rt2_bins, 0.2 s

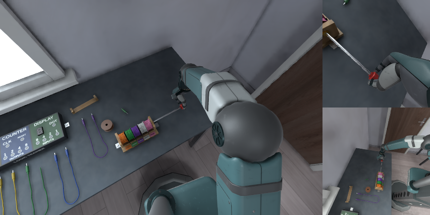R 175 536 57, 15 -50 -85, -17 83 -53, 11, tips 16 28 124, 16 63 126, 7 45 63. Base. Head 72 63. Camera -40 234 735, 14 43 -89, 95 -32 0

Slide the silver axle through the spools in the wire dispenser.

0 109 124 128 130 128 128 255 128 128 128 128 128 128 128 128 128 128 128 128 128 128
